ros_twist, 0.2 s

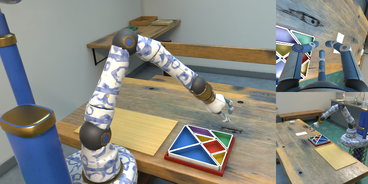R 526 -352 166, 52 -39 -76, -22 -92 32, 23, tips 0 -19 147, 17 9 147, -17 9 146. Base. Camera -468 -534 790, 75 48 -44, 50 -86 -9

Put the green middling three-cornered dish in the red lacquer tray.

finished: true
